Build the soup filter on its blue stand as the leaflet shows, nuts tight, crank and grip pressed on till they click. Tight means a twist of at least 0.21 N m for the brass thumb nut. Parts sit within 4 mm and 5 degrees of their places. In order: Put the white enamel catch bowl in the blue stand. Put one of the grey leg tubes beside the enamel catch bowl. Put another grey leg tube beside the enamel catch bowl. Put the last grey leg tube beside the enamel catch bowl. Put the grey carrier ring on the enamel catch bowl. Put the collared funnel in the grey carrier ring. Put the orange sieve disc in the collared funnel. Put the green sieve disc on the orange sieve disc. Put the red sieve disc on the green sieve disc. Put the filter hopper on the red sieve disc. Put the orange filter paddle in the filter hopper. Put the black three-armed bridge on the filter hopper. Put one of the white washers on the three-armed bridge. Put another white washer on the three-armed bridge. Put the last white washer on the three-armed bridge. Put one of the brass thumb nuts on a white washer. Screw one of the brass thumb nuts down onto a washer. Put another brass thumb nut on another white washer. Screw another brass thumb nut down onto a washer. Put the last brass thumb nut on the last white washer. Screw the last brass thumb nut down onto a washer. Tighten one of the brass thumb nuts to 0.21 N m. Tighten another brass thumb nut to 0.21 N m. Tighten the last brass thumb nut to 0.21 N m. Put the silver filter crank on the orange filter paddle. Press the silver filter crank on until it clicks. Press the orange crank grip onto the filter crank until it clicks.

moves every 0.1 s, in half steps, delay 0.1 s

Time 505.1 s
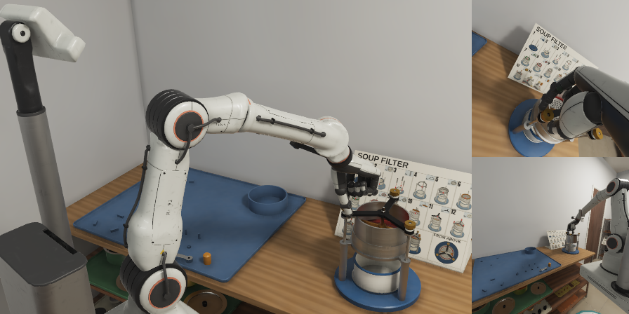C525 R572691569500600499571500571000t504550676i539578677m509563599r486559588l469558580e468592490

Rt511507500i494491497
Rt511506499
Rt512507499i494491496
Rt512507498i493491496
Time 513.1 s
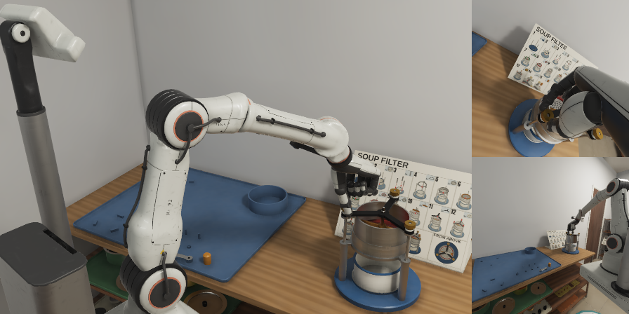C525 R572691569500600499571500571000t505550676i538578678m509563599r486559588l469558580e468592490

Rt513507499i494491496
Rt513508497i493491495
Rt513509497i492490495
Rt513510496i493489495
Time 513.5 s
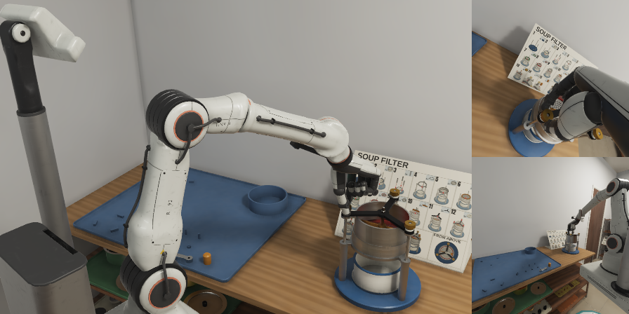C525 R572691569500600499571500571006t511546677i533582678m509563599r486559588l469558580e468592490

Rt512512496i494488495
Rt511513496i496487495
Ri498487496
Rt503498500i499502500
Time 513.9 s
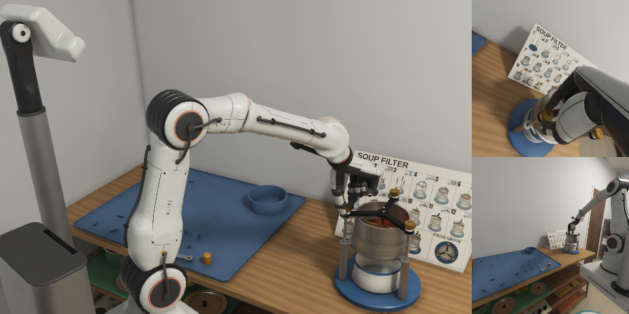C525 R572691568500600499571500571011t520542676i522585678m509563598r486559588l469558580e469592490

Rt501495500i500505500
Rt498496500i502504500
Rt492499500i508501500
Rt485504500i513496500
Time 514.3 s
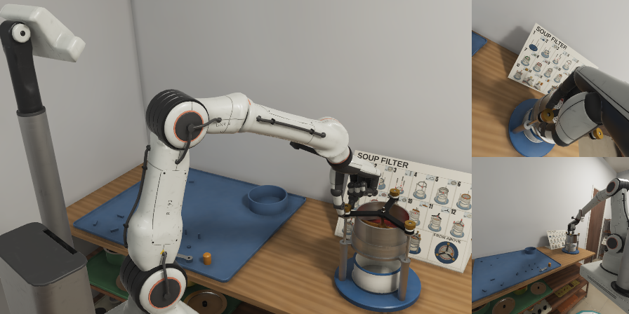C525 R572691569500600499571500571017t519538676i524589678m509563599r486559588l469558580e468592490

Rt484508500i515492500
Rt490509500i510491500
Rt499510499i502491498
Rt507512499i495488497
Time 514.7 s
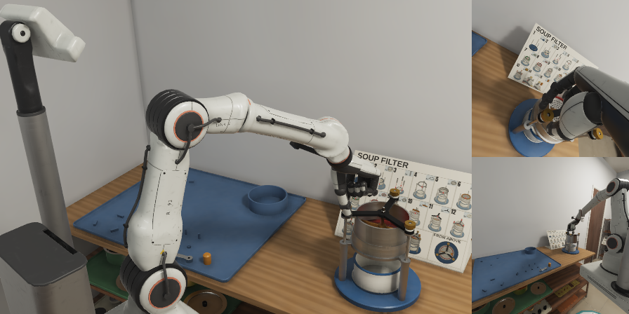C525 R572691569500600499571500571002t503548676i540579678m509563599r486559588l469558580e468592490

Rt510513498i493487496
Rt511507500i494490497
Ri494491496
Rt512506499i494491496
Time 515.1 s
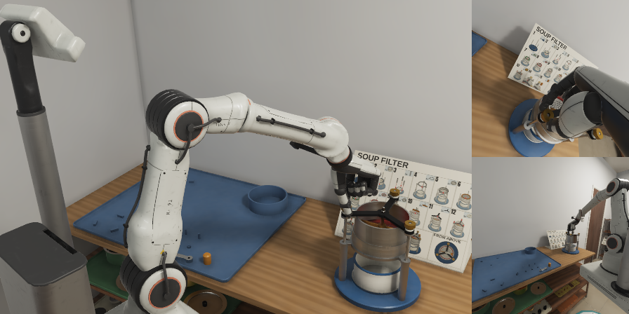C525 R572691569500600499571500571000t506549677i537579678m509563599r486559588l469558580e468592490

Rt512507498i493491496
Rt513508497i492491495
Rt513509497i492490495
Rt513511496i493489495
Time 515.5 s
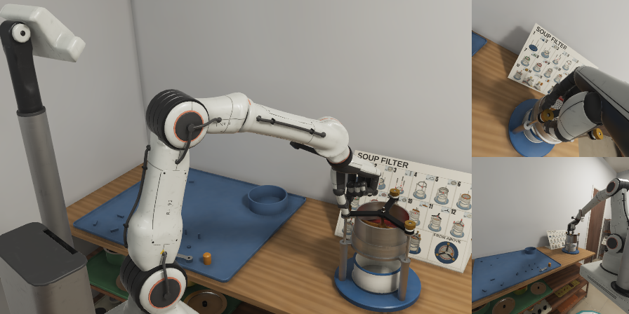C525 R572691569500600499571500571008t513544677i529584678m509563599r486559588l469558580e469592490

Rt512513496
Rt510514496i498487496
Rt503499500i498501500
Rt501496500i499504500
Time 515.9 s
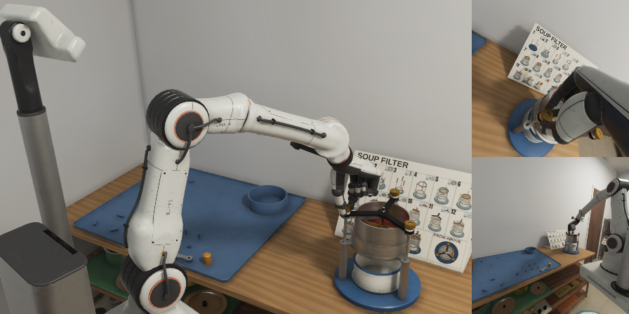C525 R572691568500600499571500571011t520542677i523585678m509563598r486559588l469558580e469592490

Rt500495500i500504500
Rt495498500i505502500
Rt488502500i512498500
Rt484507500i516493500
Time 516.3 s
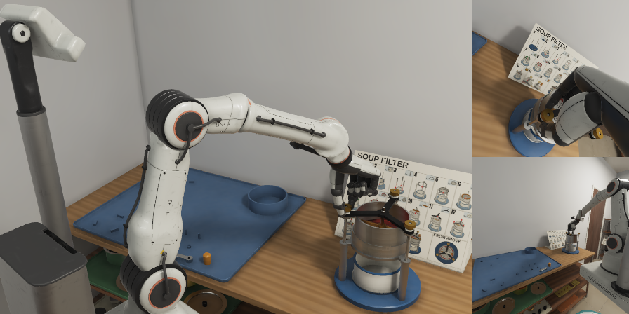C525 R572691569500600499571500571017t517538677i526589678m509563599r486559588l469558580e468592490

Rt486509499i513491499
Rt495510499i505491499
Rt504511499i497490498
Rt510512499i493487497
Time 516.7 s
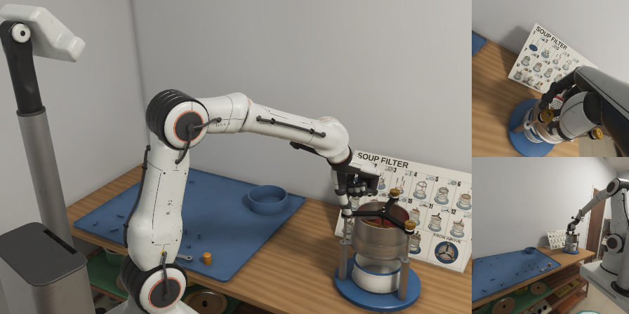C525 R572691569500600499571500571000t504550676i540578678m509563599r486559588l469558580e468592490

Rt511507500i493490497
Rt511507500
R499500497t511507499i494491496
Rt512507498i494491495
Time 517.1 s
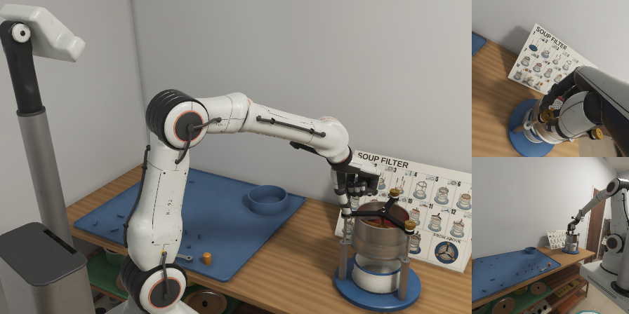C525 R572691569500600499571500571001t506549677i537579679m509563599r486559588l469558580e468592490

Rt513508497i493491495
Rt514509497i492490495
Rt514510497i493489496
Rt513512496i494488495
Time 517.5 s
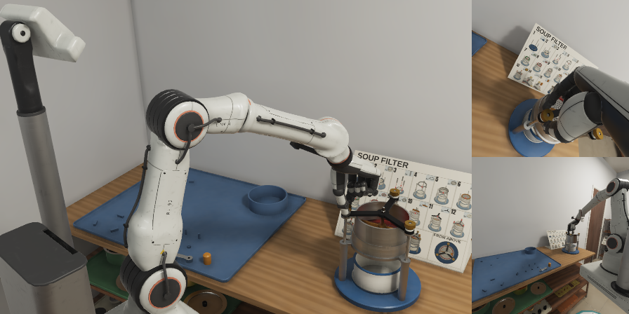C525 R572691569500600499571500571009t514544676i528584678m509563599r486559588l469558580e469592490

Rt511513496
Rt504499500i497500500
Rt501497500i499503500
Rt500495500i499504500
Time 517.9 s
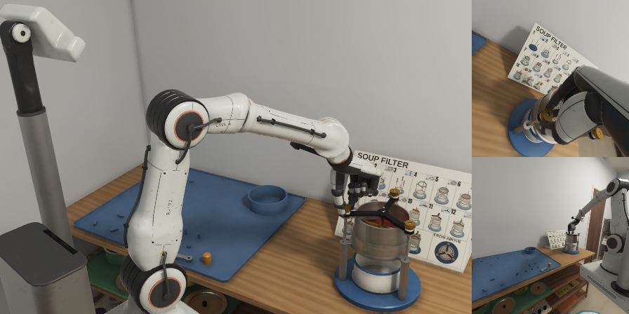C525 R572691568500600499571500571013t521541677i523587679m509563599r486559588l469558580e469592490

Rt497497499i502503499
Rt491500500i509500500
Rt485505500i515495500
Rt484509500i515491500
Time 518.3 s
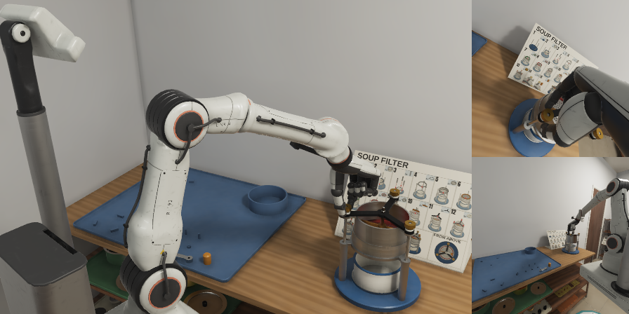C525 R572691569500600499571500571015t511539676i532588678m509563599r486559588l469558580e468592490

Rt490510500i508491500
Rt500510499i500491498
Rt509512499i494488497
Rt511512499i493487496
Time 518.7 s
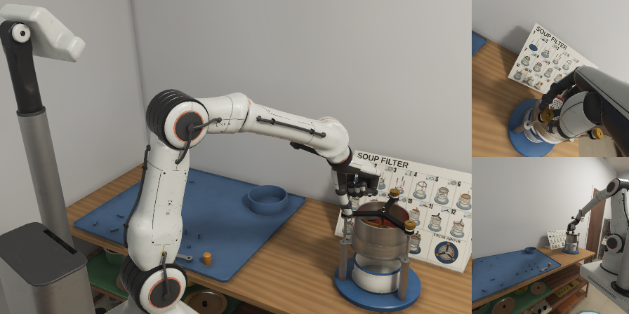C525 R572691569500600499571500571000t503550676i540579678m509563599r486559588l469558580e469592490

Rt511507500i494490497
Rt512506499i494491496
Rt513506499i494491496
Rt513507498i493490495
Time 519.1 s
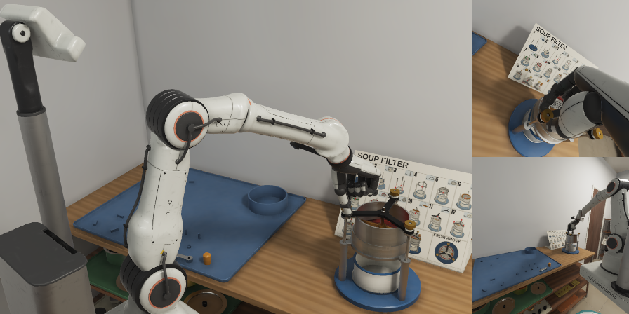C525 R572691569500600499571500571003t507548676i536581679m509563599r486559588l469558580e469592490

Rt514508497i493490495
Rt513510497i492489495
Rt513511496i494488495
Rt511513496i495487495
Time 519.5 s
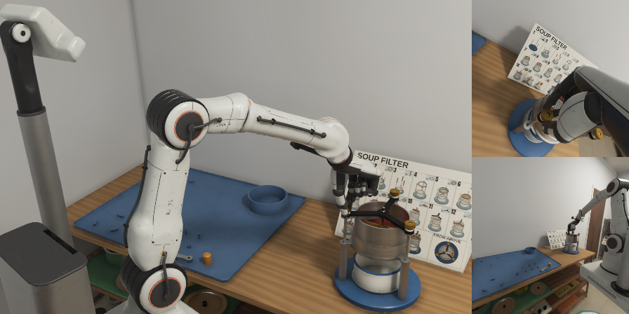C525 R572691569500600499571500571009t515544677i528584678m509563599r486559588l469558580e469592490

Rt509514496
Rt502498500i498501500
Rt501495500i500504500
Rt499495500i501504500
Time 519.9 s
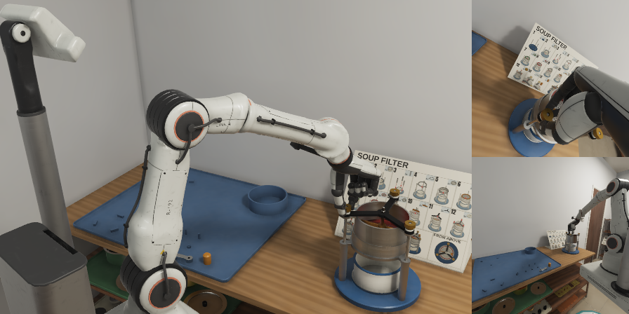C525 R572691568500600499571500571013t521541677i522586678m509563599r486559588l469558580e469592490

R498498499t493498500i506502500
Rt486503500i512498500
Rt484508500i516493500
Rt488510499i512491499
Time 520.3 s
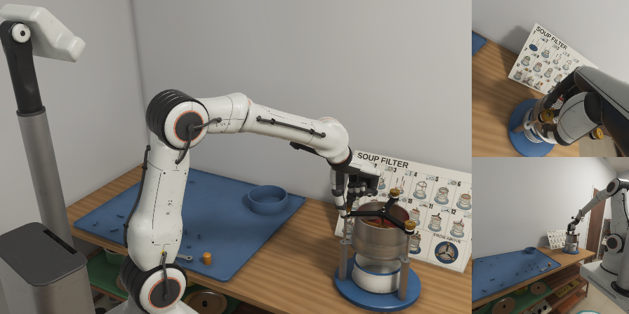C525 R572691569500600499571500571012t507541677i536586678m509563599r486559588l469558580e469592490

Rt497510500i504491499
Rt506511499i496489497
Rt510512499i492487497
Rt511507499i493490497
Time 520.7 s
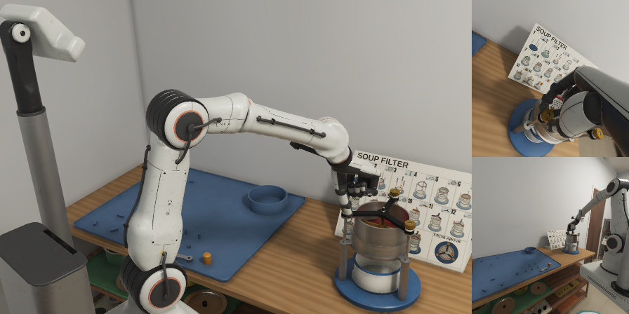C525 R572691569500600499571500571000t504551676i539578677m509563599r486559588l469558580e469592490

Rt511506500i494491497
Rt512507499i495491496
Rt512508498i494491496
Rt512509497i493490495
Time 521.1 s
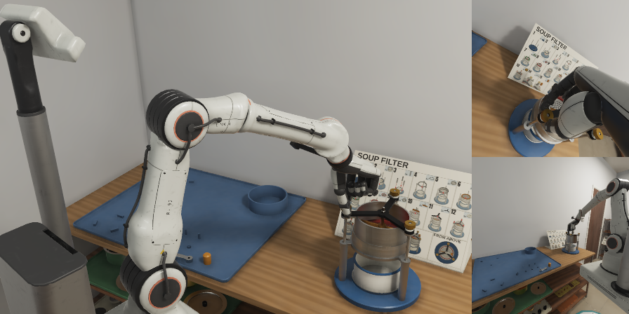C525 R572691569500600499571500571004t509547677i535581679m509563599r486559588l469558580e469592490

Rt513510497i493490495
Rt513511496i494489495
Rt512512496i495488495
Ri496487496
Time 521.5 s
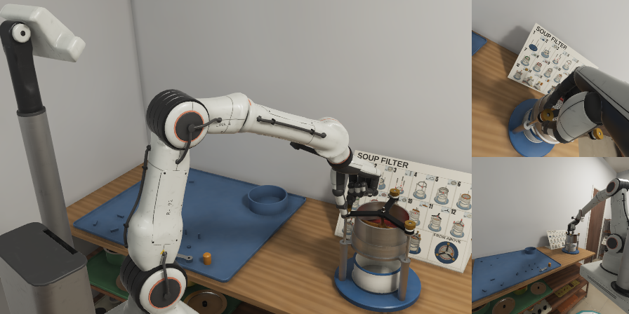C525 R572691569500600499571500571010t518542677i526585678m509563599r486559588l469558580e469592490

Rt503499500i496501500
Rt502497500i499504500
Rt500496499i500504499
Rt496497499i504503499
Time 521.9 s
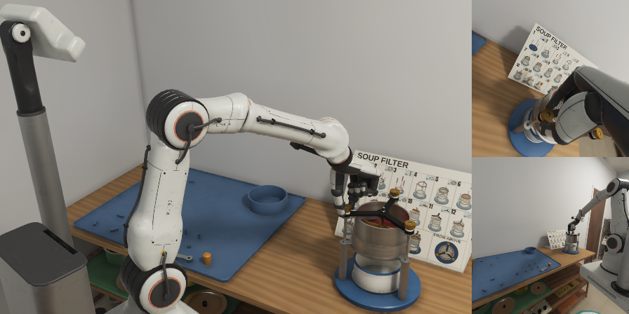C525 R572691569500600499571500571015t521539676i522588678m509563599r486559588l469558580e469592490

Rt489501500i510499500
Rt484506500i515495500
Rt485509500i514491500
Rt493509500i507491500
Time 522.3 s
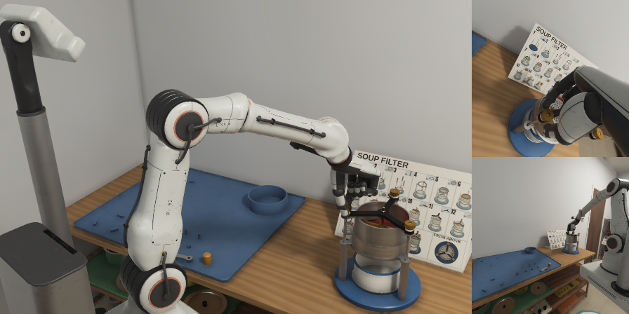C525 R572691569500600499571500571012t506542676i536585678m509563599r486559588l469558580e469592490

Rt503511500i499490499
Rt510513499i494488497
Rt510512499i493488496
Rt511507499i494491496
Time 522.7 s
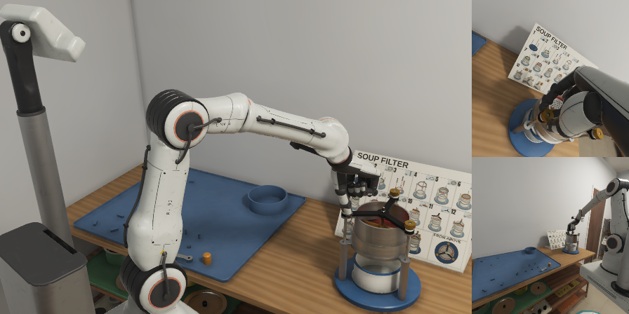C525 R572691569500600499571500571000t505551676i538578678m509563599r486559588l469558580e469592490

Rt512506499i494491496
Rt513507498i494491496
Rt512508498i493491496
Rt513509497i493490495
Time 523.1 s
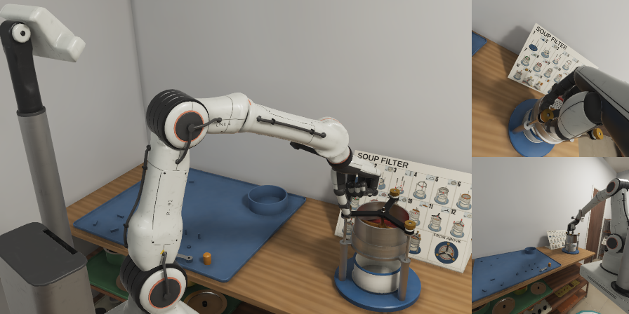C525 R572691569500600499571500571005t509546677i534581679m509563599r486559588l469558580e469592490

Rt513510496i493489495
Rt513512496i494488495
Rt511513496i495488495
Rt509514496i498487496
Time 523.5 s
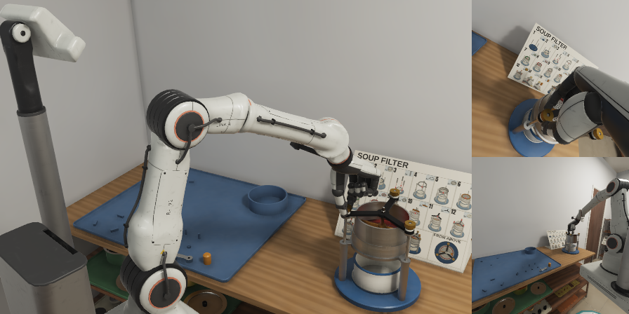C525 R572692568500600499571500571011t519542677i524585678m509563599r486559588l469558580e469592490

Rt502498500i498502500
Rt501495500i500505500
Rt498496500i502504500
R498498499t492499500i508501500
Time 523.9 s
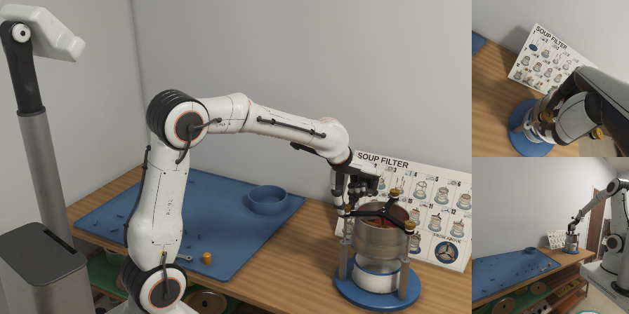C525 R572691569500600499571500571017t520538676i523589678m509563599r486559588l469558580e469592490

Rt486504500i514496500
Rt484508500i515492500
Rt489509499i510491499
Rt499510499i502491498
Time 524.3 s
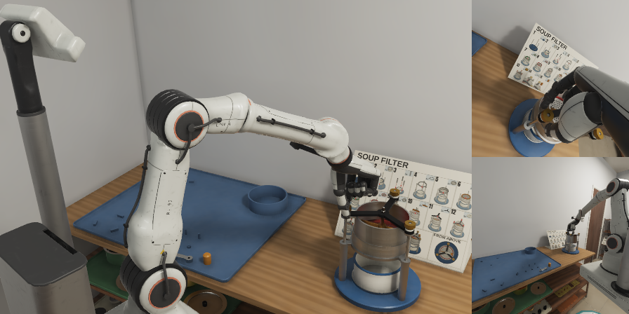C525 R572691569500600499571500571006t502545676i540582678m509563599r486559588l469558580e469592490

Rt507512499i495489497
Rt511513499i493487497
Rt511507500i494491498
Ri494491497
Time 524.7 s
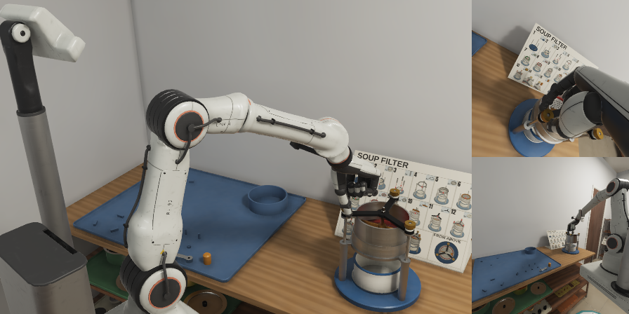C525 R572691569500600499571500571000t505550676i538577678m509563599r486559588l469558580e469592490

Rt512507499i494491496
Rt512508498i493491495
Rt514508497i493491495
Rt514510496i493490495
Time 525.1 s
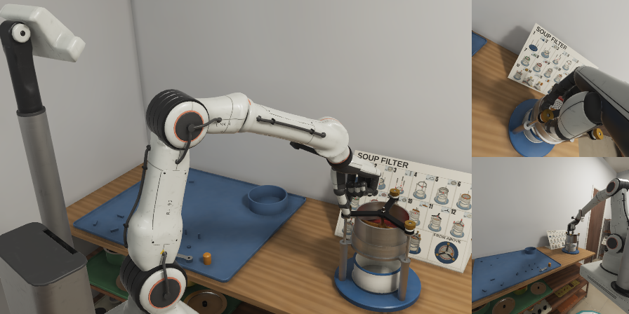C525 R572691569500600499571500571006t510545677i532582678m509563599r486559588l469558580e469592490

Rt514511496i494489495
Rt513513496i495488495
Ri497487496
Rt503499500i497501500
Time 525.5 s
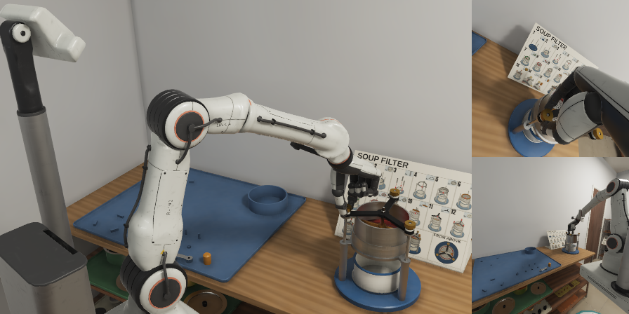C525 R572692568500600499571500571011t519542676i524585678m509563599r486559588l469558580e469592490

Rt501496500i499504500
Rt499496500i500504500
Rt495498500i505502500
Rt488502500i512498500
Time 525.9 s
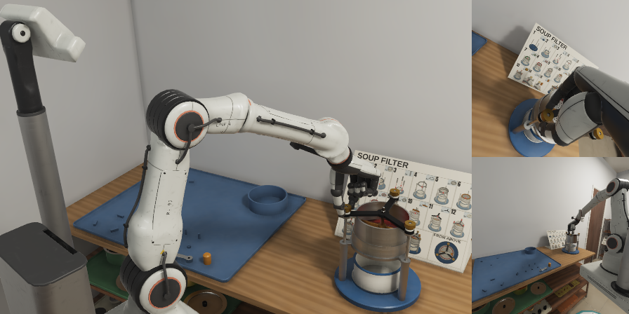C525 R572692569500600499571500571017t519538677i524589678m509563599r486559588l469558580e469592490

Rt483507500i515494500
Rt486509500i513492500
Rt495509499i505491499
Rt504511499i497489498
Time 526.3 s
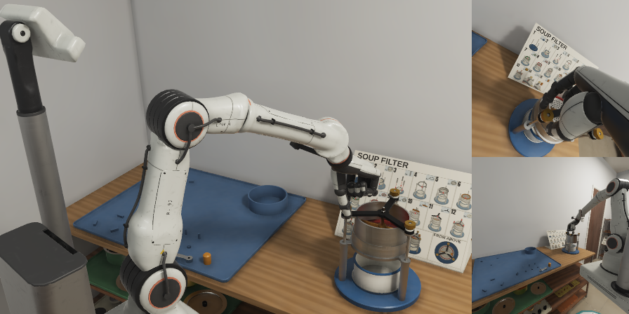C525 R572691569500600499571500571006t502546677i540582678m509563599r486559588l469558580e469592490

Rt510513498i493487496
Rt512508500i494490497
hold
Rt511507499i494491496
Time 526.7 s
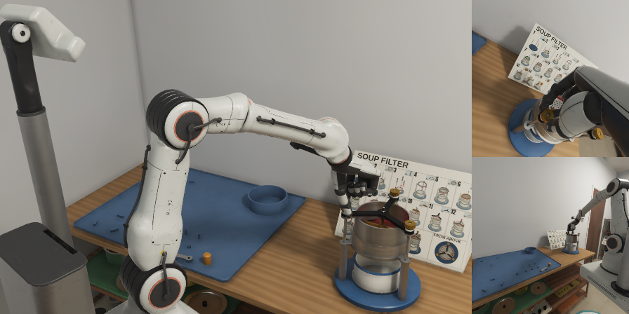C525 R572691569500600499571500571000t506549677i538579678m509563599r486559588l469558580e469592490

Rt512507498i493491495
Rt513508497i492491495
Rt514509497i493490495
Rt514510497i494489496
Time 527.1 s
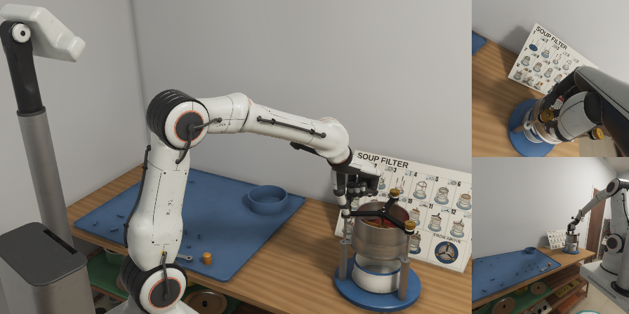C525 R572692569500600499571500571007t512545676i530583678m509563599r486559588l469558580e469592490

Rt513512496i495488495
Ri496487496
Rt503499500i496500500
Rt501497500i498503500
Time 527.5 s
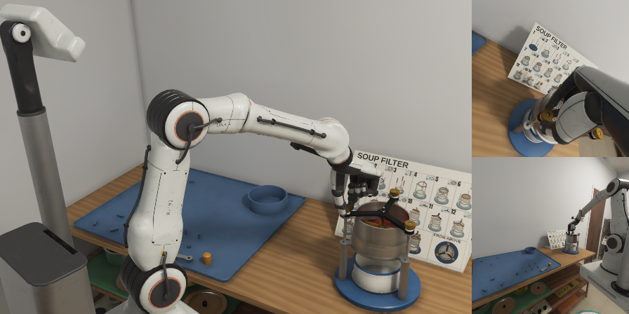C525 R572692568500600499571500571011t520542676i523586678m509563598r486559588l469558580e469592490

Rt501495500i500504500
Rt498497499i503503499
Rt491500500i509500500
Rt484505500i514496500
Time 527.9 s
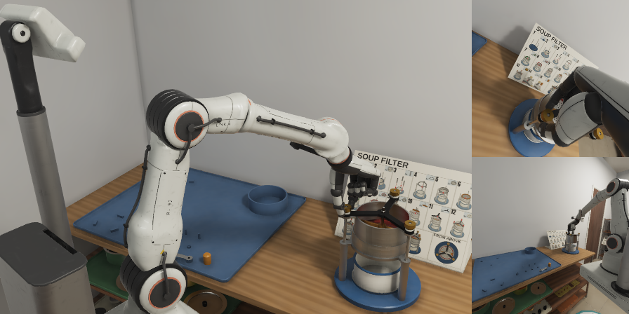C525 R572691569500600499571500571017t519538676i525589678m509563599r486559588l469558580e469592490

R499500497t484509500i515492500
Rt491510500i509491500
Rt501511499i500490498
Rt509512499i494488497
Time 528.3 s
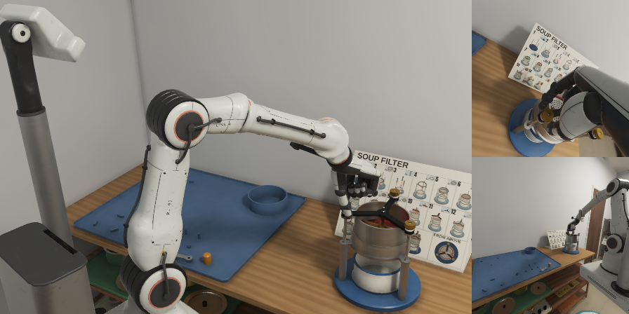C525 R572692569500600499571500571001t503549676i541579678m509563599r486559588l469558580e469592490

Rt510512499i492487496
Rt511507500i494490497
Rt512506499i494490496
Rt513506498i494491495
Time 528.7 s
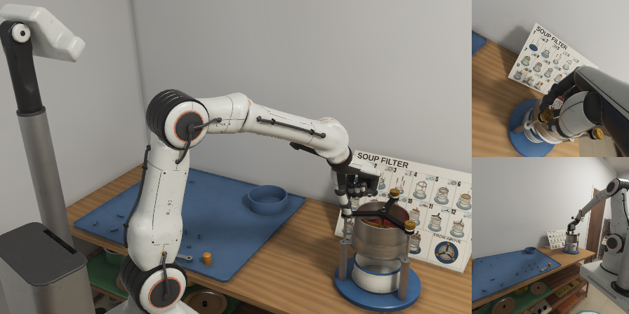C525 R572692569500600499571500571001t506549677i537579679m509563599r486559588l469558580e469592490

Rt513507498i493490495
Rt513509497i493490495
Rt513510497i493489495
Rt512511496i493488495
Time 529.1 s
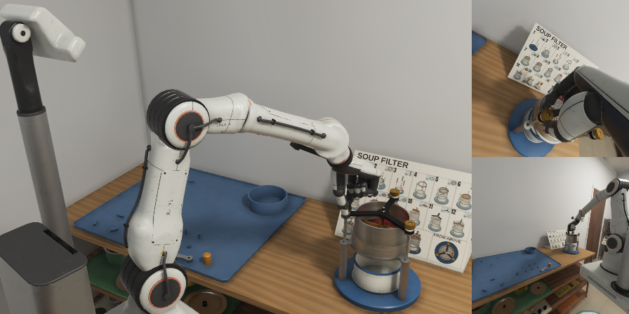C525 R572692569500600499571500571007t513545677i531583678m509563599r486559588l469558580e469592490

Rt511513496i495487495
hold
Rt502498500i498502500
Rt501495500i499504500
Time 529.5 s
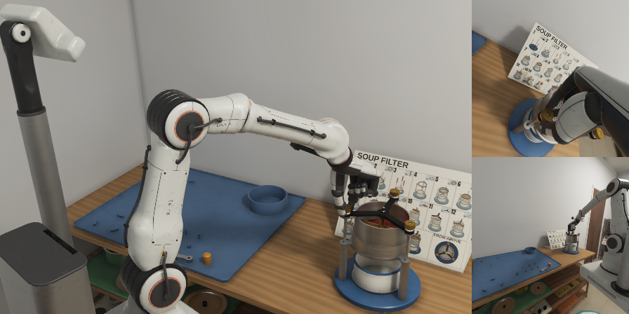C525 R572692568500600499571500571011t520542676i523585678m509563598r486559588l469558580e469592490

Rt500496500i501504500
Rt494498500i507502500
Rt487503500i513498500
Rt483508500i515493500
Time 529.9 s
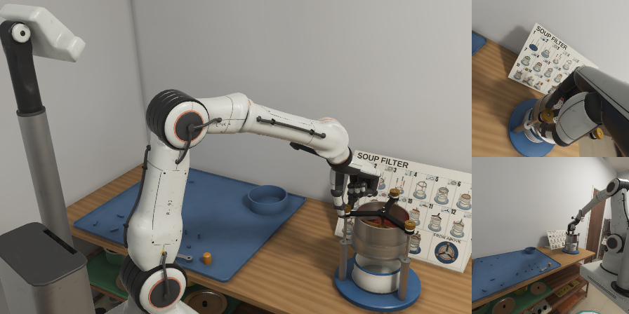C525 R572692569500600499571500571017t517538677i527589678m509563599r486559588l469558580e469592490

Rt487510500i511491500
Rt496510499i503491499
Rt506511499i496489497
Rt511512498i493487496
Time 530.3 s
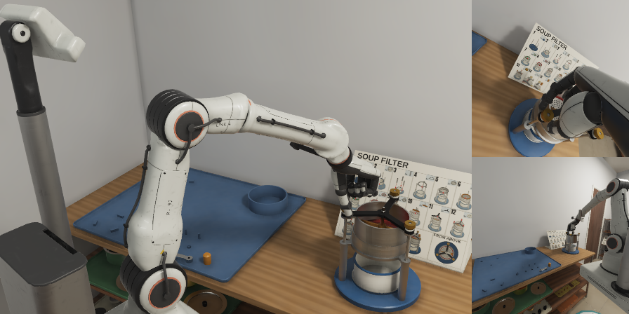C525 R572692569500600499571500571000t503550676i540579678m509563599r486559588l469558580e469592490

Rt512507500i494490497
Ri494490497
Rt512506499i494491496
Rt512507498i493490495
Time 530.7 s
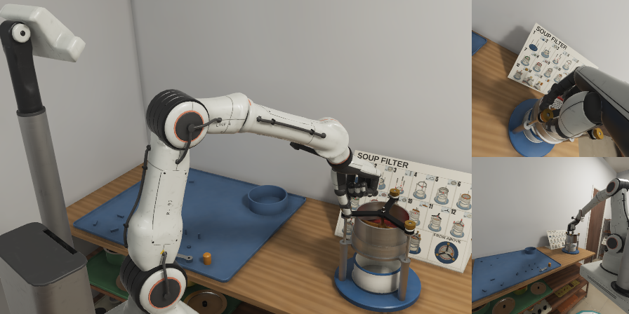C525 R572691569500600499571500571002t507548677i536580679m509563599r486559588l469558580e469592490

Rt513508497i493490495
Rt513509497i493490495
Rt513511496i493489495
Rt512512496i494488495
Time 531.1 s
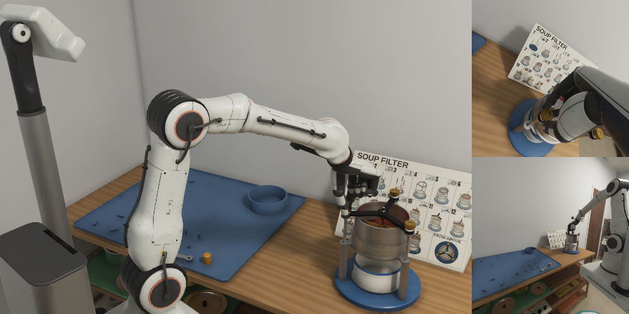C525 R572692569500600499571500571008t513544677i529584678m509563599r486559588l469558580e469592490

Rt511513496
Rt504499500i497500500
Rt502496500i499503500
Rt501496500i500504500
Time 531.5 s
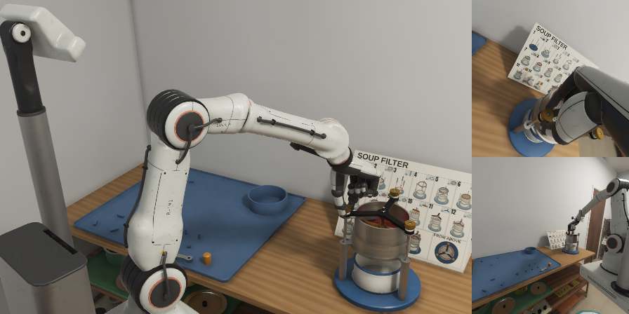C525 R572692568500600499571500571012t520541676i522586678m509563598r486559588l469558580e469592490

R498498499t497497500i504503500
Rt489501500i510500500
Rt484506500i515495500
Rt485509500i514491500
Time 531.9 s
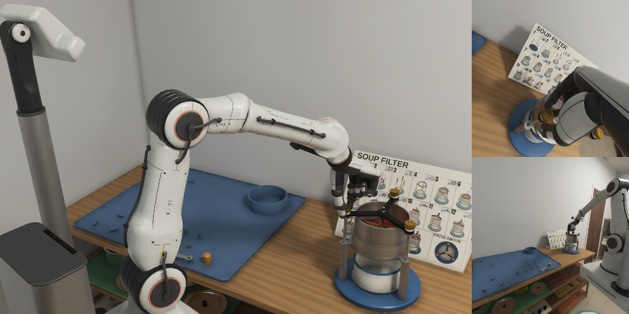C525 R572692569500600499571500571014t509540677i533587678m509563599r486559588l469558580e469592490

Rt493509499i507491499
Rt502511499i498490498
Rt509512499i493488497
Rt510512499i493487496
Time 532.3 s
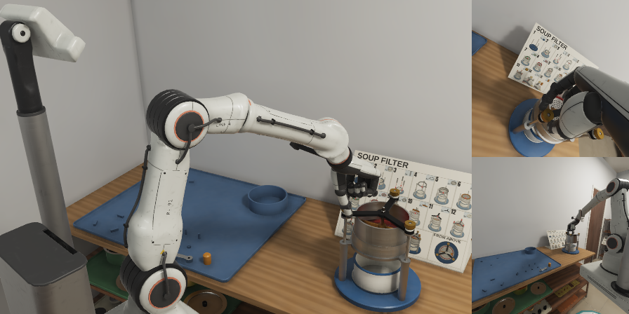C525 R572692569500600499571500571000t504550676i538578678m509563599r486559588l469558580e469592490

Rt512507500i495491497
Rt512507499i495491496
Rt513507498i494491496
Rt513508497i493491495
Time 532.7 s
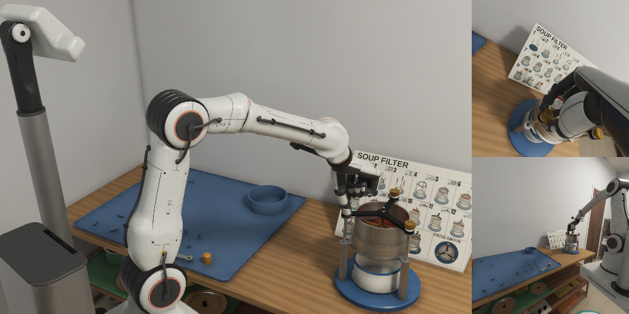C525 R572692569500600499571500571002t507548676i536580678m509563599r486559588l469558580e469592490

Rt514508497i492491495
Rt514510497i492490495
Rt514511497i494489496
Ri496488496
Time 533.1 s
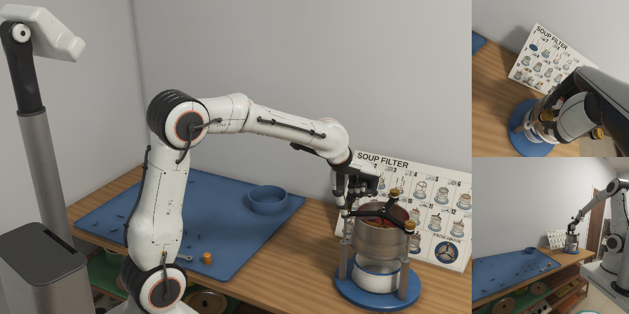C525 R572692569500600499570500571010t515543676i526584678m509563599r486559588l469558580e469592490

Rt510514496
R499498497500500500500t504497500i498502500
Rt502495500i499505500
Rt500496500i502504500
